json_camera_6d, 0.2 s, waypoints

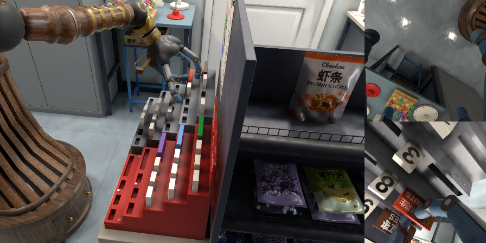R 12 -144 1016, 57 68 46, 11 -61 78, 195, tips 0 -142 158, -10 0 160, 0 140 160, -44 0 179. L -201 -710 1304, -4 78 62, -29 59 -76, 195, tips 0 110 179, 110 0 179, 0 -110 179, -110 0 179. Camera 665, 4 -78 -62
{"right": {"position": [0.012, -0.144, 1.016], "rotation": [-0.813, 0.398, 0.426, 0.108, -0.615, 0.781], "gripper": 0.195, "thumb": [0.000, -0.142, 0.158], "index": [-0.010, 0.000, 0.160], "middle": [0.000, 0.140, 0.160], "ring": [-0.044, 0.000, 0.179]}, "left": {"position": [-0.201, -0.710, 1.304], "rotation": [0.955, 0.211, -0.208, -0.294, 0.586, -0.755], "gripper": 0.195, "thumb": [0.000, 0.110, 0.179], "index": [0.110, 0.000, 0.179], "middle": [0.000, -0.110, 0.179], "ring": [-0.110, 0.000, 0.179]}}

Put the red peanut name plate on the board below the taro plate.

{"right": {"position": [0.011, -0.144, 1.016], "rotation": [-0.813, 0.398, 0.426, 0.108, -0.616, 0.781], "gripper": 0.195, "thumb": [0.000, -0.142, 0.158], "index": [-0.010, 0.000, 0.161], "middle": [0.000, 0.140, 0.161], "ring": [-0.042, 0.000, 0.179]}, "left": {"position": [-0.201, -0.710, 1.304], "rotation": [0.955, 0.210, -0.209, -0.294, 0.586, -0.755], "gripper": 0.195, "thumb": [0.000, 0.110, 0.179], "index": [0.110, 0.000, 0.179], "middle": [0.000, -0.110, 0.179], "ring": [-0.110, 0.000, 0.179]}}
